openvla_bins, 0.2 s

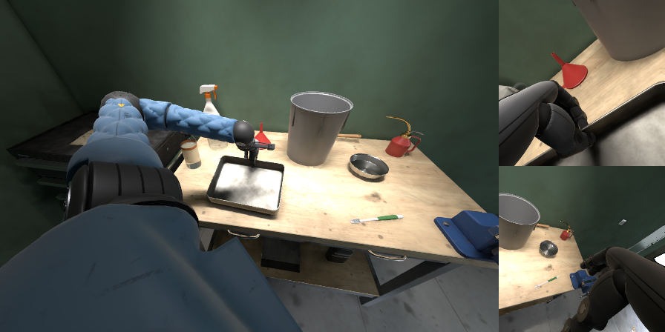R 226 -122 84, 0 76 65, 81 -38 45, 96, tips 17 -13 122, 29 106 124, 6 107 125, -18 107 121. L 15 -20 691, 1 74 67, -17 66 -73, 0, tips 19 -28 124, 23 -41 112, 6 -44 113, -13 -47 115. Camera 510, 0 -76 -65

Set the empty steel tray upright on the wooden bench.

128 128 128 128 128 128 255 128 128 128 128 128 128 128 128 128 128 128 128 127 141 140 127 127 127 0 128 128 128 128 128 128 128 124 131 128 128 128
